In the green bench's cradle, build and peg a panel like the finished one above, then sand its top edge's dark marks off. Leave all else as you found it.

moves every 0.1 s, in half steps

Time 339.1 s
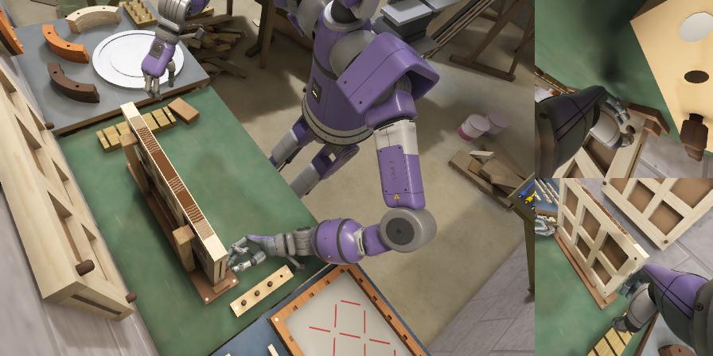C558 R449667420500600500452500413045t515517624i524576625m507576625r490540566e480623513 L510717306419499441547438437024t515473624i524433625m506433626r490459566e600639310

L513502507
hold
hold
Lt500497500i500502500m500503500
Lt500495500i500504500m500506500
hold
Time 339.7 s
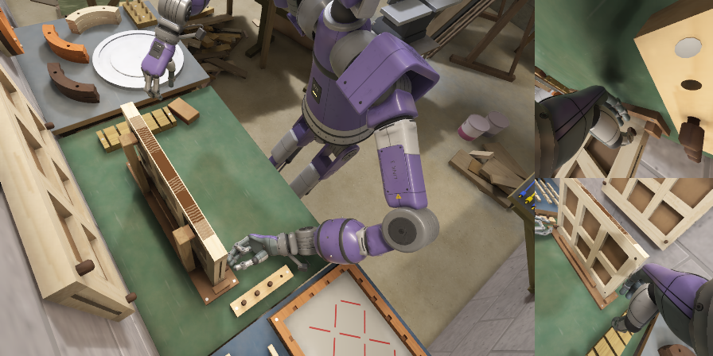C558 R449667420500600500451500413045t515517624i524576625m507576625r490540566e480623513 L511717307419500441546438436018t515470624i524436625m506437626r490460566e601638310

Lt500496500i500504500m500506499
Lt500496500i500504500m500506499
Lt500496500i500504500
Lt500496500i500504500m500504500
Lt500496500i500504500m500504500
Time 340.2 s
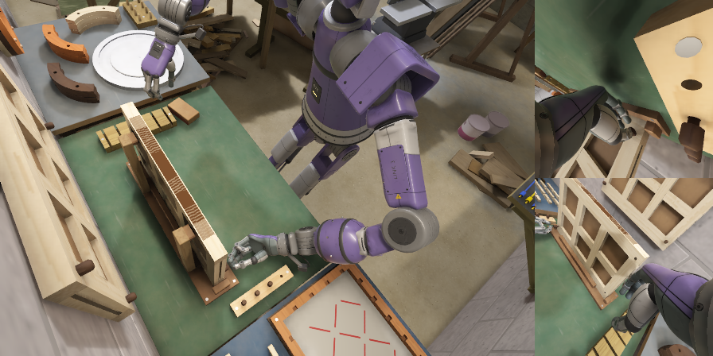C558 R449667420500600500451500413045t515517624i524576625m507576625r490540566e480623513 L511717307419500441546438436006t515464624i524442625m506445625r490460566e601638310

Lt500496500i500504500m500504500
Lt500495500i500505500m500504500
Lt500495500i500505500
Li499505500
Lt500495498i499502499m500502499
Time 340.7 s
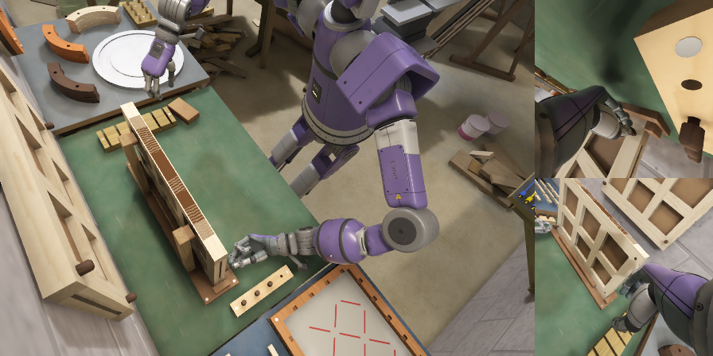C558 R449667420500600500452500413045t515517624i524576625m507576625r490540566e480623513 L511717307419500441546438436000t515459625i524448626m506449625r490460566e601638310

Lt501488496i498505498m500506498r500500498
Lt501487495m500506497r500500497
Lt500496499i500501500m500502499
Lr500500497
Lr500500497
L493500493t500497499r500499498
